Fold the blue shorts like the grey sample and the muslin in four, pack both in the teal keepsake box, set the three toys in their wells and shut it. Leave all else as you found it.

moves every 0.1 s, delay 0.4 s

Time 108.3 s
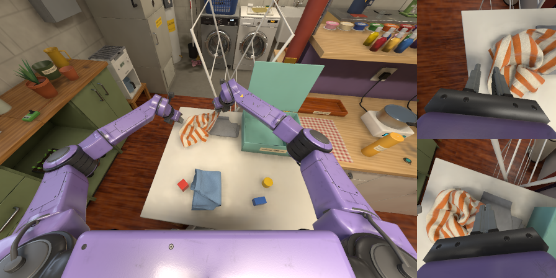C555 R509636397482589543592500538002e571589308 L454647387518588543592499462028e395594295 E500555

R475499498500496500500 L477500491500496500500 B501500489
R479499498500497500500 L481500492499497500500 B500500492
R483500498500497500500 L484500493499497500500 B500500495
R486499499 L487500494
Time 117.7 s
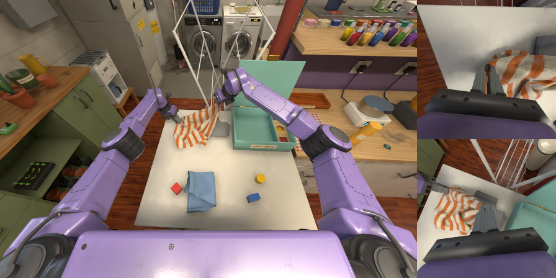C555 R509618392474585546587500550002e581584307 L450660397534593512590472466011e432589309 E500555

hold
R499500499
R497500492500501500500 L498503497
R495501484500502500500 L497503490
R493502478499503499500 L496504485
R491502475499503499500e506505497 L495504481
R491501474499503499500e506504497 L495504481e463508487
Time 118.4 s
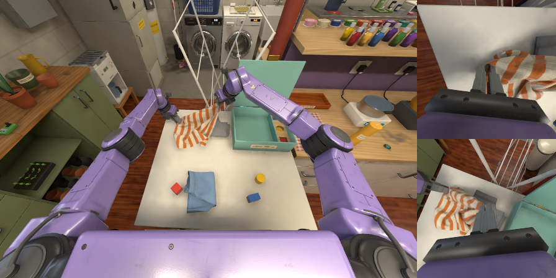C555 R509618392474585546587500549002e581584307 L450660397534593512590472466011e431590309 E500555

R492501475499503500500 L496504482
R493501475499503500500 L496504483
R492502475499504500500 L496504483
R492501475499504499500 L495504483
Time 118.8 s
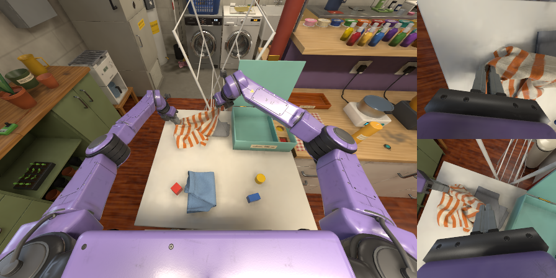C555 R508618386476585546588500547002e584584306 L450660394534593512590472467011e418594306 E500555

R491501475499503499500 L495504483
R492501475499503499500 L495504483
R492502475499503500500 L496504483
R492501475499504500500 L496504483
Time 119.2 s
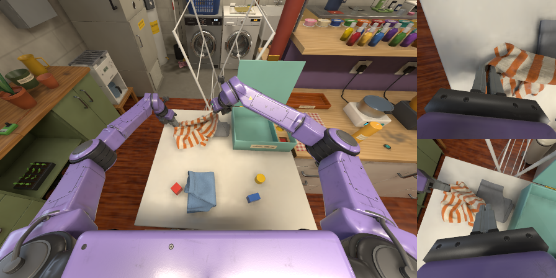C555 R505619376478586547590500543002e586585304 L448660388534593512590472466011e405596301 E500555

R493501477499503500500 L496504484
R495501484 L497504488
R497501492499501500500
hold
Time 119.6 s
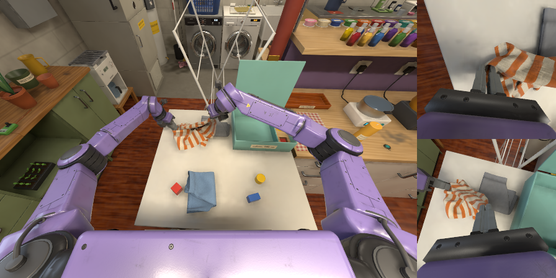C555 R502619368480586547592500540002e587585304 L447660383534593512590472467011e401596298 E500555

hold
hold
hold
hold
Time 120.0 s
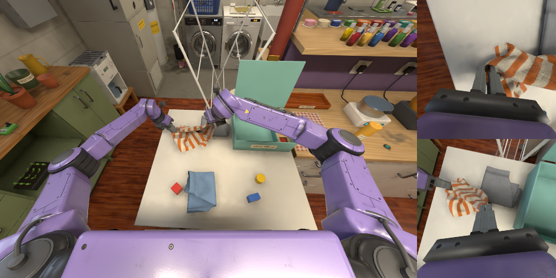C555 R500619362481586547593500537002e587584304 L446660379534593512590472466011e396597295 E500555

R499501500 L496497500
L494491500499500500503
R498502500 L493485500
R498501499 L496482500
R498501499 L498482499
R498501499 L499484500501501500505
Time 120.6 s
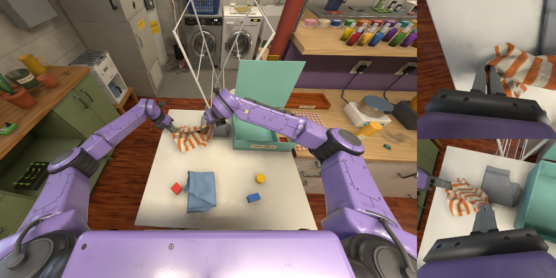C555 R500619361481587546593500537002e587584304 L446660379534593512590472467011e396597295 E500555

R498502499 L500486501501505503500
R498502499 L501488501502511506503
R498502499 L504489502503515509500
L506489504503516510504
